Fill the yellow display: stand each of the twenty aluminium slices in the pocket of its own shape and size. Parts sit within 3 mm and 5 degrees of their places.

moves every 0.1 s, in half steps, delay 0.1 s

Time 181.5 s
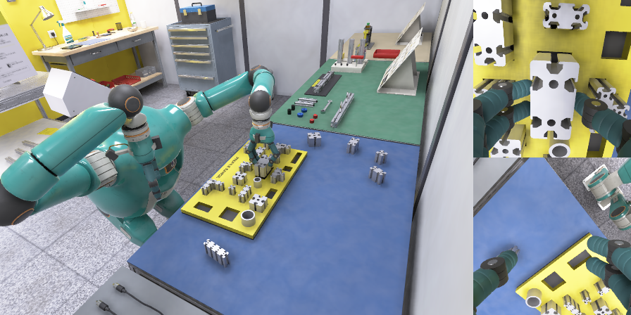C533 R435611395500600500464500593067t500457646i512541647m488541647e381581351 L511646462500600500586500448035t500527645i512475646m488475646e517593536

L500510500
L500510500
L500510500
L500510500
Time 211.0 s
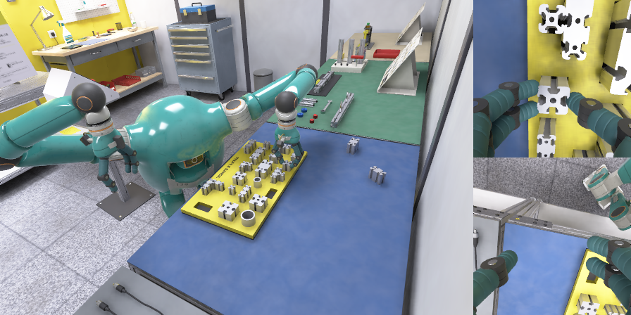C533 R410611407500600500527500596067t500457646i512541647m488541647e340581403 L534650463502600498414502551025t500522645i512480646m488480646e564595533

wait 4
L500500500t500487495i500511496m500510497
L500498500t500494498i500505499m500505499
Lt500501500i500499500m500499500
L500496500t500502500i500498500m500498500
L500486500t500502500i500497500m500497500
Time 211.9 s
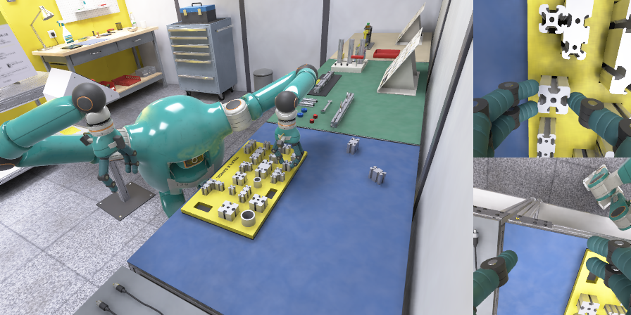C533 R410611407500600500527500596067t500457646i512541647m488541647e340581403 L534650463502600499414502551028t500524645i512479647m488479646e564595533

L502472500t500503500i500496500m500496500
L511454496500496500500i500496500
L525444491500490500500m500497500
L560456481500480500500i500498500
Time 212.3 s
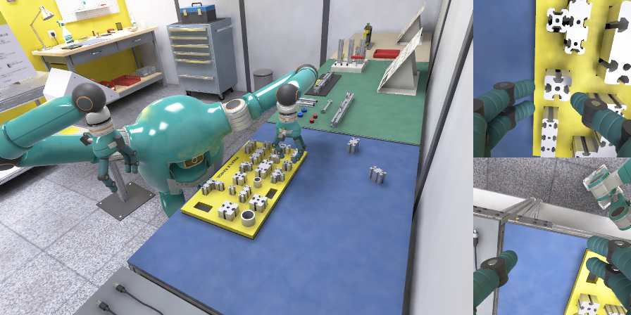C533 R410611407500600500527500596067t500457646i512541647m488541647e340581403 L536641463502600498412502548035t500527645i512475647m488475646e564595532

L593474473501468502500
L608488468501460502500m500499500
L611494466500460500500
L611498466500460498500
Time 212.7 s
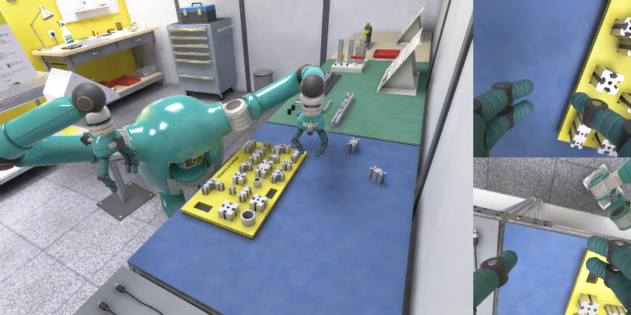C533 R410611407500600500527500596067t500457646i512541647m488541647e340581403 L558637456500600499403500523036t500527645i512474647m488474646e565595530

L613500465500460498500
L613502465500460498500
L613504467500458498500
L613508467500458498500
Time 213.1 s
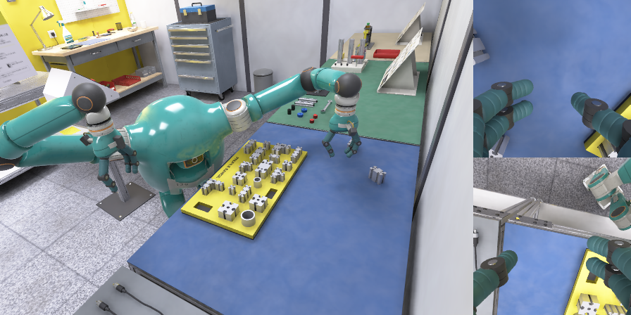C533 R410611407500600500527500596067t500457646i512541647m488541647e340581403 L582637449499600499400499493036t500527645i512474647m488474646e567597521

L611512466501460496500
L602516468501464496500e510514432
L585520473500470498500e504508441
L554526482500480498500
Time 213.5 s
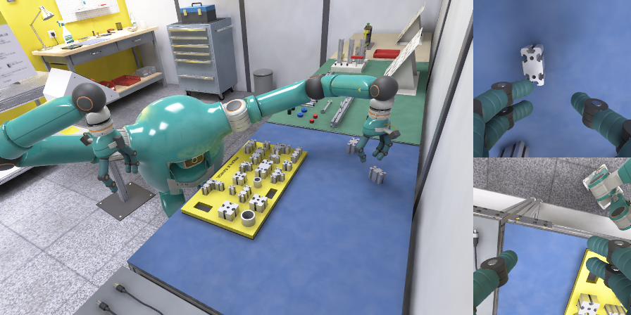C533 R410611407500600500527500596067t500457646i512541647m488541647e340581403 L603640443499600500406499467036t500527645i512474647m488474646e570600507

L525532491
L507524497499498496500
hold
hold
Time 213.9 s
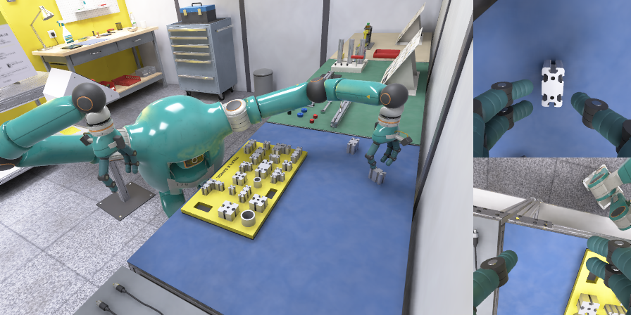C533 R410611407500600500527500596067t500457646i512541647m488541647e340581403 L607645442500600500407500463036t500527645i512474647m488474646e570601506

L500520500500498500500
L500540500
L500544500500498500500
L500534502
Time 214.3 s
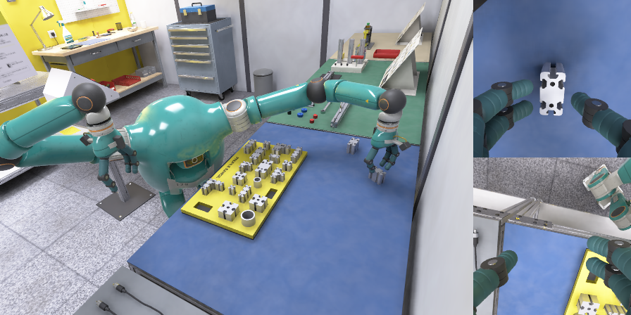C533 R410611407500600500527500596067t500457646i512541647m488541647e340581403 L606651442500600500407500462036t500527645i512474647m488474646e570602507

L500520502
hold
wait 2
Lt500492500i500508500m500508500
Lt500488500i500512500m500512500
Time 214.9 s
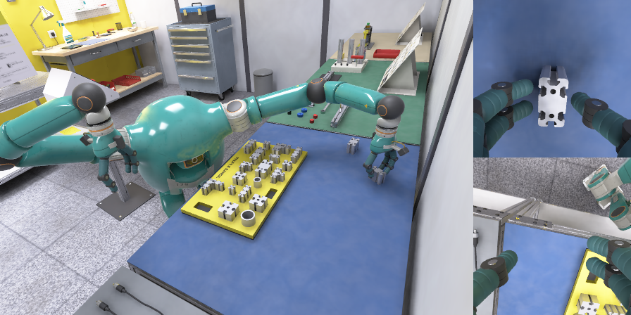C533 R410611407500600500527500596067t500457646i512541647m488541647e340581403 L606654442500600500408500462036t500527645i512474647m488474646e570603507

Lt500499500i500501500m500501500
Lt500495498i500504499m500504499
Lt500489495i500508497m500507497
Lt500484494i500513496m500513496
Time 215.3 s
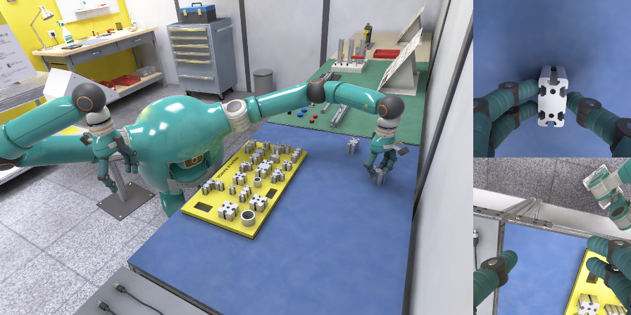C533 R410611407500600500527500596067t500457646i512541647m488541647e340581403 L606654442500600500408500462022t500520645i512480646m488480646e570603507

L500492500
L498476500
L481466495500506500500
L450462492500514500500
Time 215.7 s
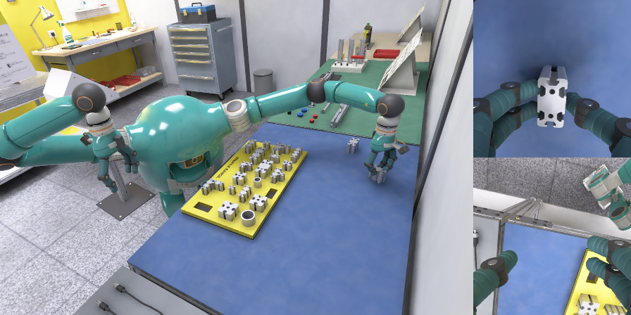C533 R410611407500600500527500596067t500457646i512541647m488541647e340581403 L606652442500600500408500462020t500519644i512482646m488482646e570602507

L422464492500522500500
L400472489500528500500
L390480488501532502500
L384484487501534502500
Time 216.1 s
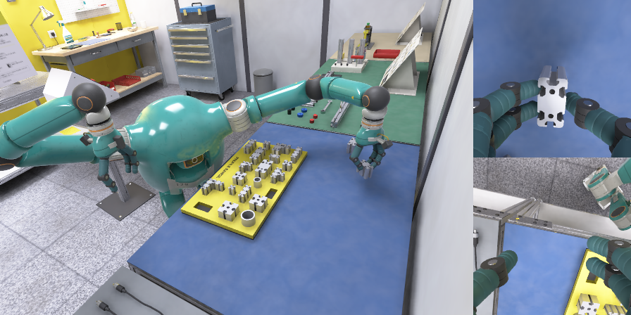C533 R410611407500600500527500596067t500457646i512541647m488541647e340581403 L591644440501600500403501476020t500519644i512482646m488482646e569600511

L384486485500534502500
L384488485500534502500
L384492487501534502500
L384494487501534502500e499494469
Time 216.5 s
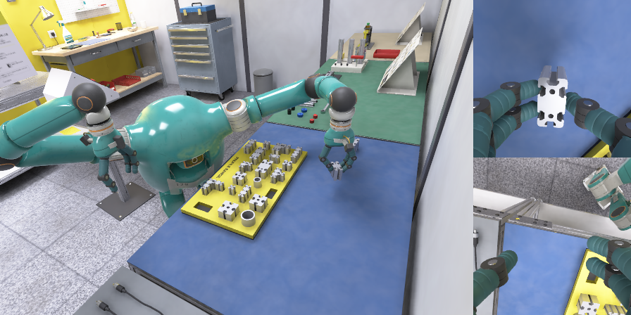C533 R410611407500600500527500596067t500457646i512541647m488541647e340581403 L563641437501600500400501505020t500519644i512482646m488482646e569599509

L384496485500534502500
L382498485500534502500
L384502487501532502500
L384502487501532502500
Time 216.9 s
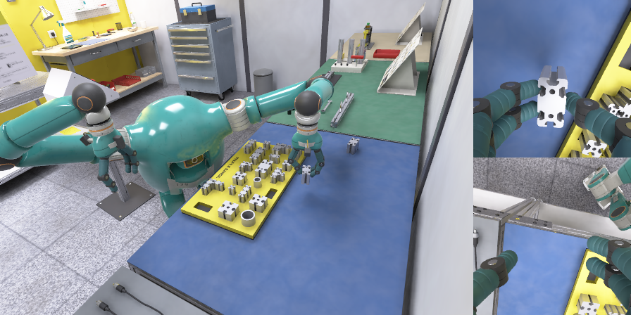C533 R410611407500600500527500596067t500457646i512541647m488541647e340581403 L538640434501600500405501530020t500519644i512482646m488482646e569599498

L394508487500532502500e486498429
L410516489500526500500
L438522494500518500500
L474526498
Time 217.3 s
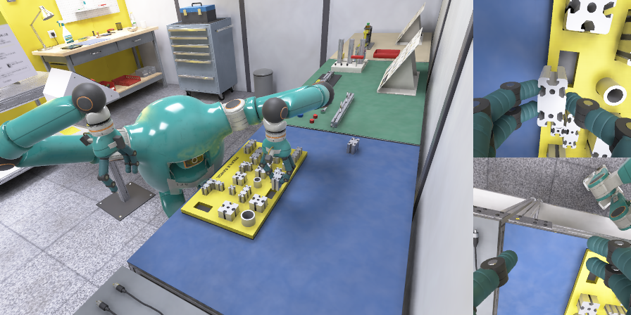C533 R410611407500600500527500596067t500457646i512541647m488541647e340581403 L516643431501600500413501550020t500519644i512482646m488482646e566599484

L496522501500502502500
hold
hold
hold
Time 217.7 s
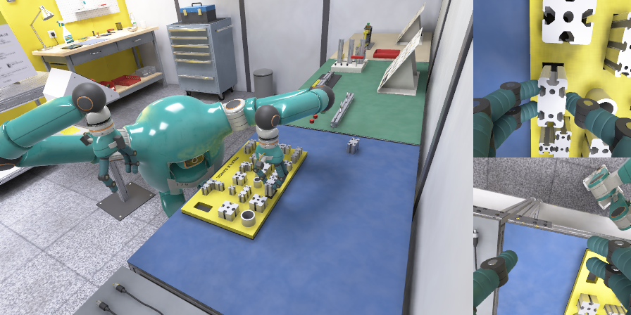C533 R410611407500600500527500596067t500457646i512541647m488541647e340581403 L514646431500600500414500552020t500519644i512482646m488482646e566601484

L500502500
L500508500497498497500
L500510500
L500512500
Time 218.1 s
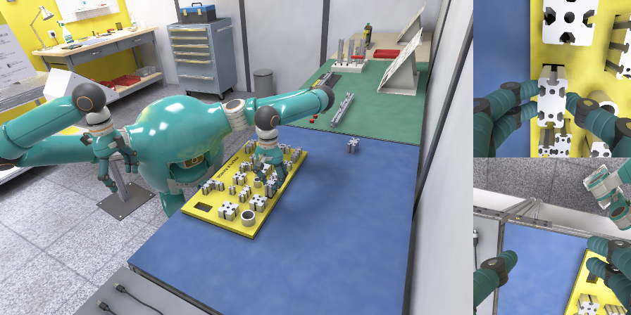C533 R410611407500600500527500596067t500457646i512541647m488541647e340581403 L514648431502600498414502551020t500519644i512482646m488482646e566601484

L500512500498500500500
L500510500
L500510500
L500512500
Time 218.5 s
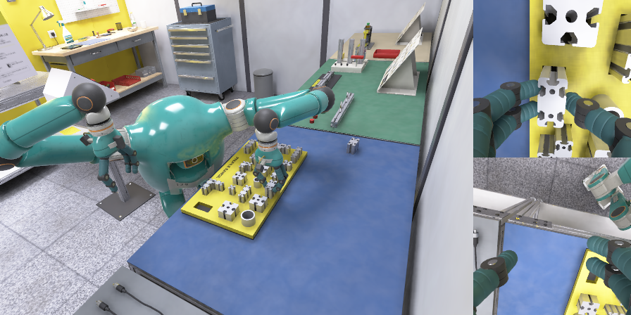C533 R410611407500600500527500596067t500457646i512541647m488541647e340581403 L514650431502600497414503551020t500519644i512482646m488482646e567602484

L500512500
L500510500
L500508500
hold
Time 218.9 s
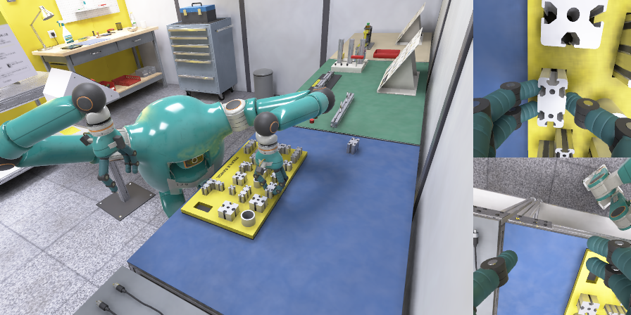C533 R410611407500600500527500596067t500457646i512541647m488541647e340581403 L514652431502600498414503551020t500519644i512482646m488482646e567603484

hold
Lt500492498i500507498m500507498
Lt500499500i500501500m500501500
L500500500t500501500i500499500m500499500
L500496500t500502500i500497500m500497500
L500486500t500503500i500496500m500496500
L502472500t500506500i500493500m500494500
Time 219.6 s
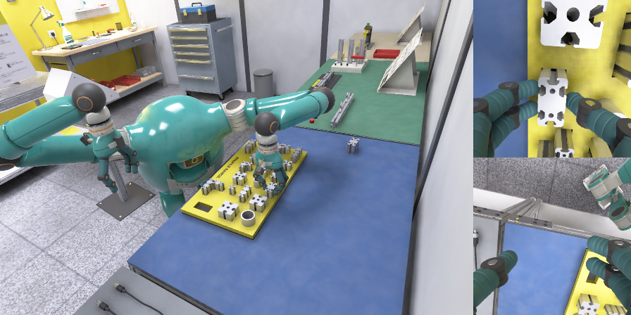C533 R410611407500600500527500596067t500457646i512541647m488541647e340581403 L514652431502600498414503551025t500521645i512479647m488479646e567603484

L505450503500496500500t500506500
L514432510500486500500t500505500m500496500
L541434528500460500500e505470548
L568446545500434502500e511474585
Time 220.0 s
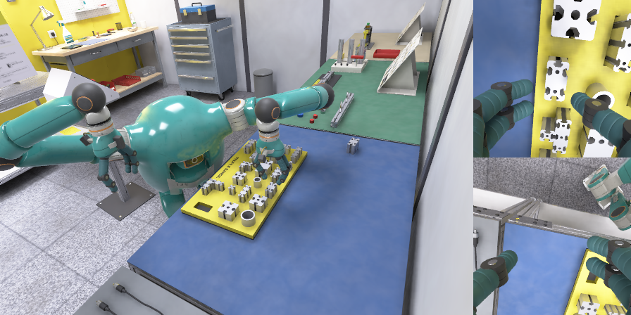C533 R410611406500600500527500596067t500457646i512541647m488541647e340581403 L519638434502600497407503538037t500528645i512473647m488473646e567597489

L582460554500422502500e511484601
L583472557501420502500
L581480556501420502500
L582486554500420502500
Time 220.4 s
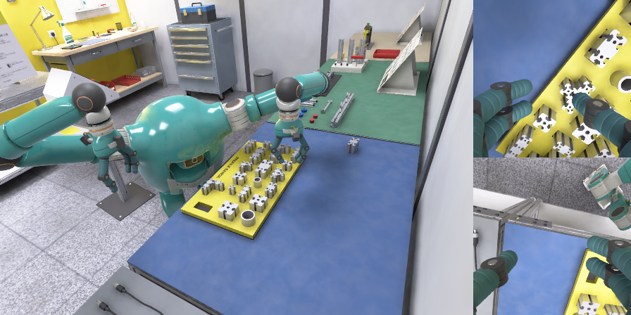C533 R410611407500600500527500596067t500457646i512541647m488541647e340581403 L536632446501600498402501479038t500528645i512473647m488473646e568595511

L584490555500420500500
L583492557500420500500
L583494557500420500500
L584496555502420500500
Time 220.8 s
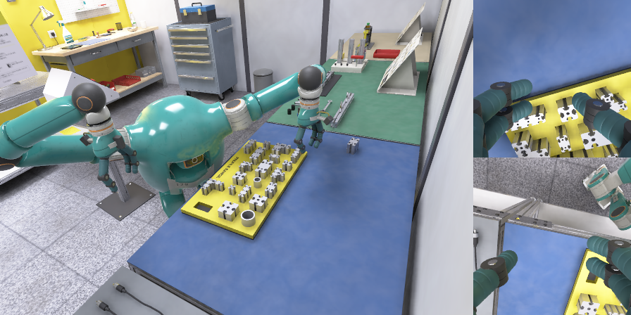C533 R410611407500600500527500596067t500457646i512541647m488541647e340581403 L554630458501600498432499427038t500528645i512473647m488473646e565595530

L584498555502420500500e480502557
L581502556500420500500e479502553
L583504557500420500500e478500548
L583506557500420500500e481498539
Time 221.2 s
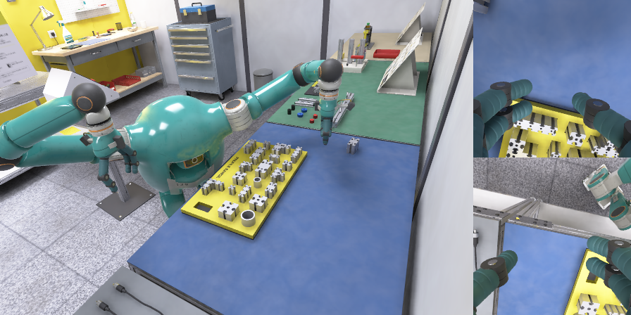C533 R410611407500600500527500596067t500457646i512541647m488541647e340581403 L570630469500600499479499402038t500528645i512473647m488473646e561596539

L583508557502420500500
L583512557502420500500
L582518554500422498500
L582524554500422498500e490498514
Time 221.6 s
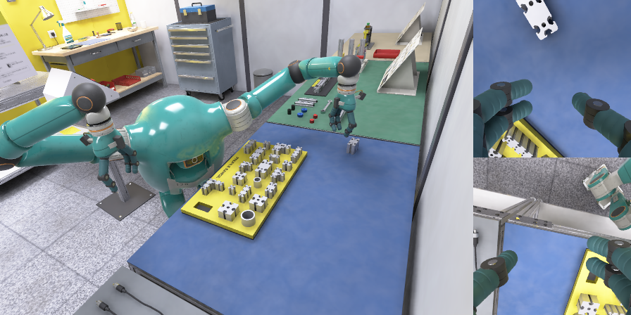C533 R410611407500600500527500596067t500457646i512541647m488541647e340581403 L591632483500600499545500411038t500528645i512473647m488473646e556594547

L572536550502430499500e493502511
L560546541502442499500
L535546525500466500500
L512540509500488500500
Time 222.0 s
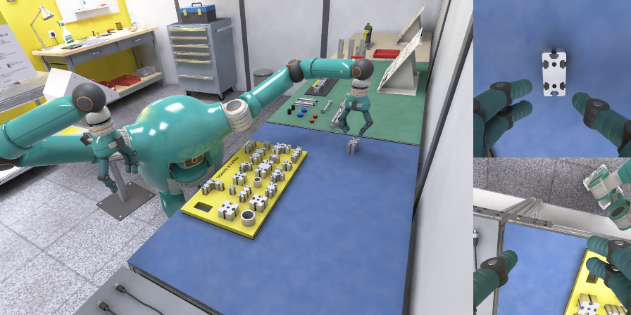C533 R410611407500600500527500596067t500457646i512541647m488541647e340581403 L603641491499600500578501437038t500528645i512473647m488473646e556594548

L501524502500498498500
hold
L500500500
hold
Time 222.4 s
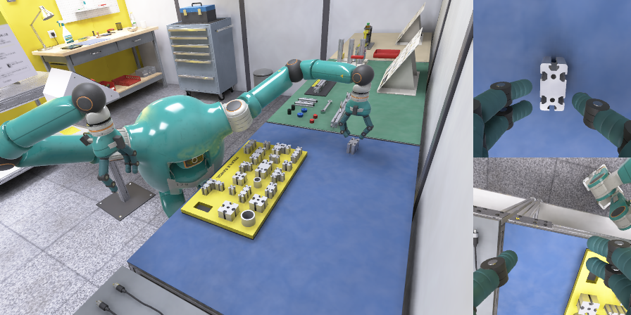C533 R410611407500600500527500596067t500457646i512541647m488541647e340581403 L604644492500600500578500438038t500528645i512473647m488473646e555594549

L500504498500500500500
L500520498500498500500
L500538500
L500542500
L500534500
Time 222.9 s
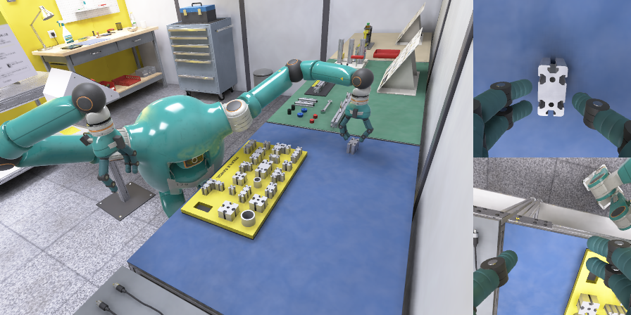C533 R410611407500600500527500596067t500457646i512541647m488541647e340581403 L604650492500600500579500439038t500528645i512473647m488473646e555594549

L500518500
L500506500
hold
hold
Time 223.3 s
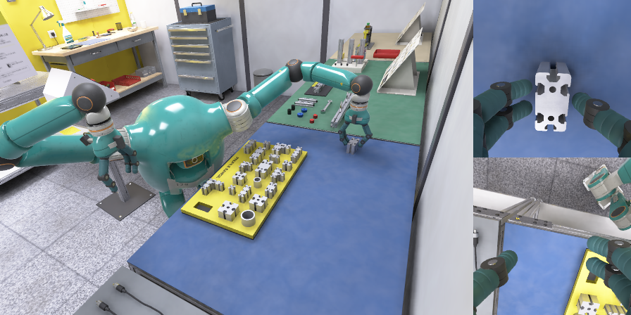C533 R410611407500600500527500596067t500457646i512541647m488541647e340581403 L604653492500600500579500439038t500528645i512473647m488473646e555594549

Lt500497500i500504500m500504500
Lt500490500i500505500m500510500
Li500505500m500506500
Lt500496500i500505500m500505500
Lt500502500i500502500m500499500
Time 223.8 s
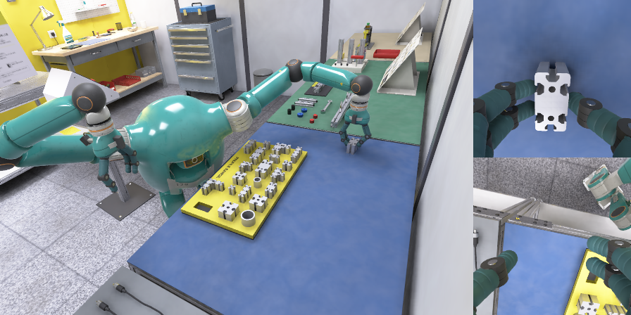C533 R410611407500600500527500596067t500457646i512541647m488541647e340581403 L604653491500600500579500439027t500522646i512478647m488478647e555594549

Lt500494498i500504499m500505499
Lt500487496i500508497m500509497
Lt500483494i500511496m500513496
L500498500
L498484500m500513496e501506502
L493468496500502500500i500511497
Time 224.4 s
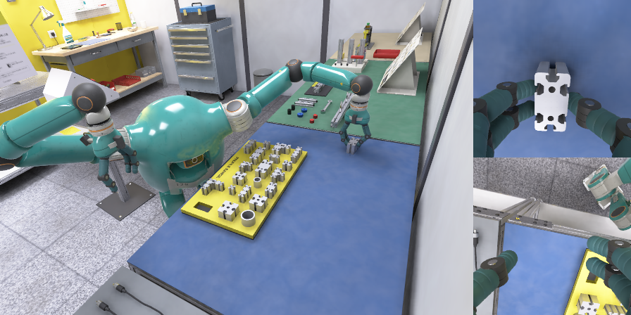C533 R410611407500600500527500596067t500457646i512541647m488541647e340581403 L604652491500600500579500439025t500521645i512479646m488479647e555594549

L467462484500508500500
L437464471500516500500
L413468459500524500500
L398474451500530502500e500504502
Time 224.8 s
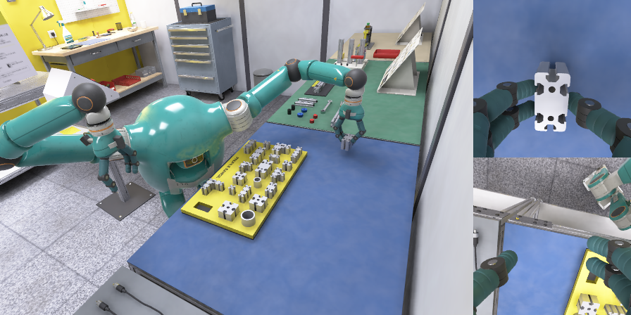C533 R410611407500600500527500596067t500457646i512541647m488541647e340581403 L591644486501600500571500430025t500521645i512479646m488479647e554593550

L393480450500532502500e505508495
L391484448500532502500e511506486
L391486448500530502500e518504475
L389486447500530502500e523502462
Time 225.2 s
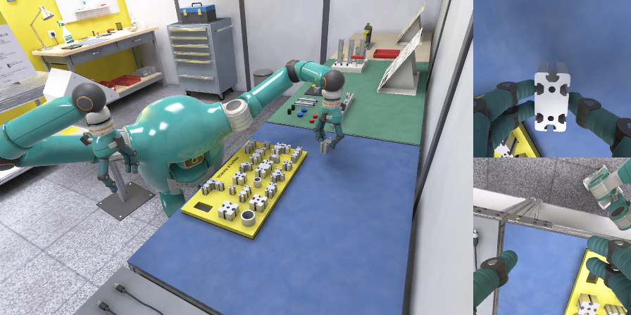C533 R410611407500600500527500596067t500457646i512541647m488541647e340581403 L568641475501600500553500415025t500521645i512479646m488479647e556595548

L389488447500532502500e528502449
L391490448500532502500e534504436
L389492447500532502500
L389494447500532502500
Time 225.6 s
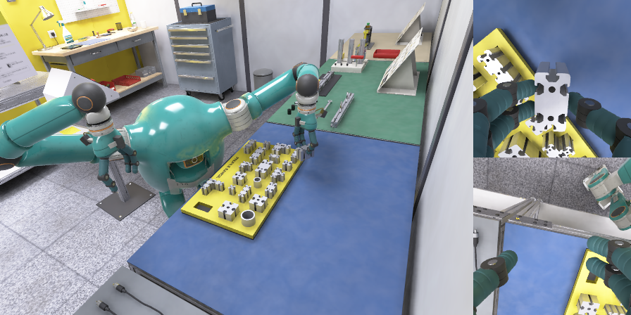C533 R410611407500600500527500596067t500457646i512541647m488541647e340580403 L547639465501600500535500406025t500521645i512479647m488479647e561595539

L389494447501532502500
L389494447501530502500
L389496447500530502500
L389496447500532502500e495496355
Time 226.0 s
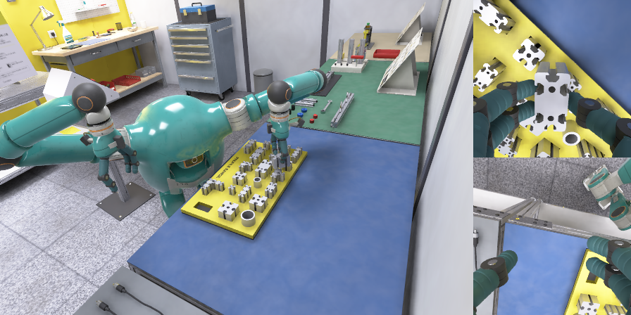C533 R410611407500600500527500596067t500457646i512541647m488541647e340580403 L523638453500600500512500401025t500521645i512479647m488479647e568595514

L389498447500532502500
L389498447500530500500
L391500448500530500500
L391502448500532502500
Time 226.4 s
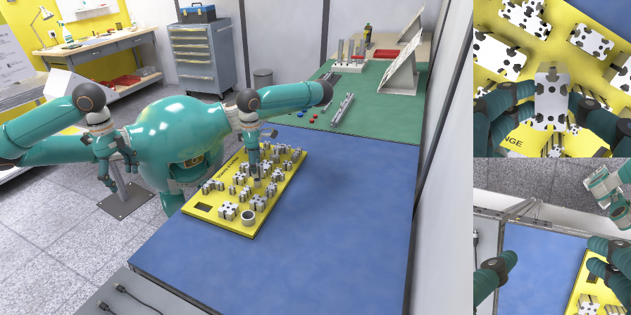C533 R410611407500600500527500596067t500457646i512541647m488541647e340581403 L496637440501600501485501401025t500521645i512479647m488479647e561594474

L391504450498532501500e425492384
L391506450498532501500e416490396
L391508450500530502500
L393514448500530500500
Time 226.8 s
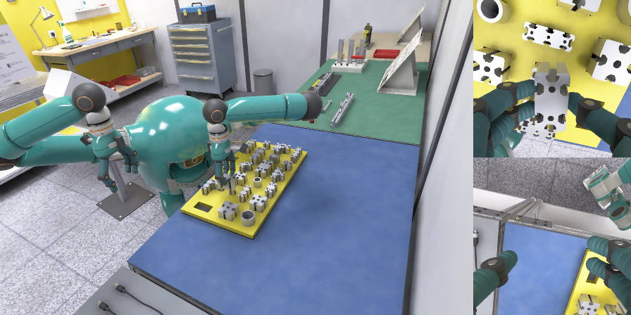C533 R410611407500600500527500596067t500457646i512541647m488541647e340581403 L475638431500600500465500406025t500521645i512479647m488479647e548593455

L408522456498526500500
L428528467498522501500
L461530481
L489528493500504502500
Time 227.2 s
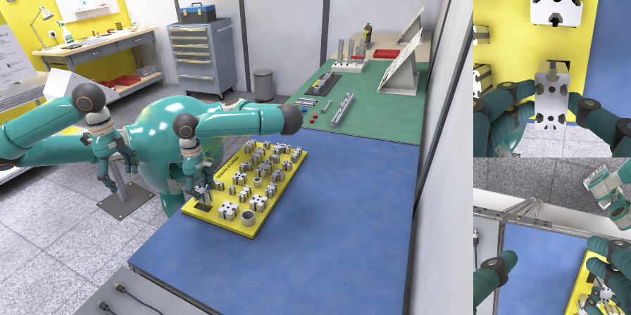C533 R410611407500600500527500596067t500457646i512541647m488541647e340581403 L457644422500600500449500414025t500521645i512479647m488479647e529597438

L500518500
hold
hold
hold
hold
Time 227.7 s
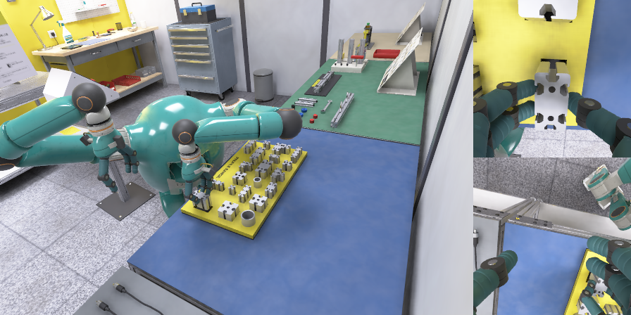C533 R410611407500600500527500596067t500457646i512541647m488541647e340581403 L457646422500600500448500414025t500521645i512479647m488479647e529598438

L500504498
L500508498500502498500
L500510500
L500510500
L500512500
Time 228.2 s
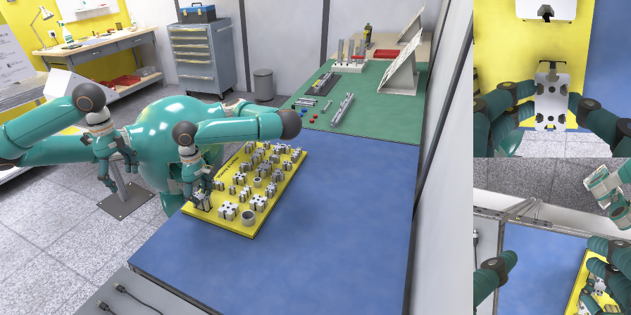C533 R410611407500600500527500596067t500457646i512541647m488541647e340581403 L457648421501600500448501415025t500521645i512479647m488479647e529599438

L500512500
L500512500
L500510500
L500510500
